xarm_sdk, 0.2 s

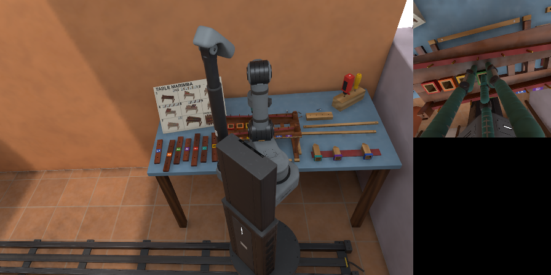R 286 293 179, 1 0 -100, 97 -25 1, 26. Base. Camera -547 -501 1329, 36 58 -73, 75 -64 -15
arm.set_servo_cartesian([286.0, 293.1, 178.6, 179.5, -0.1, 75.4])
arm.set_gripper_position(170)
base.move(0.0, 0.0, 0.0)

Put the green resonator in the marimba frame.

arm.set_servo_cartesian([285.9, 293.0, 179.6, 179.6, -0.1, 75.4])
arm.set_gripper_position(171)
base.move(-0.2, 0.2, 0.0)
